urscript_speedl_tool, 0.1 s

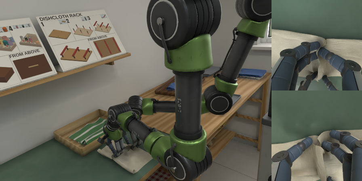R -99 617 905, 1 100 0, 72 -1 -69, 25, tips 0 -17 146, 12 33 146, -12 17 147. L -160 596 810, 1 100 0, -74 0 67, 0, tips 0 11 142, 12 -2 144, -12 -1 145. Base. Camera 635, -4 35 94, 99 12 0

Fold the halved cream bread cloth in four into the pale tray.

speedl(in_tool([0.000, 0.000, 0.000, 0.00, 0.00, 0.00]), a=5) # right
rq_move(239) # right
set_thumb([0.000, 0.013, -0.004]) # right
set_index([0.000, 0.000, 0.000]) # right
set_middle([0.000, 0.000, 0.000]) # right
speedl(in_tool([0.000, 0.000, 0.000, 0.00, 0.00, 0.00]), a=5) # left
rq_move(255) # left
set_thumb([0.000, 0.000, 0.000]) # left
set_index([0.000, 0.000, 0.000]) # left
set_middle([0.000, 0.000, 0.000]) # left
set_base([0.000, 0.000, 0.00])
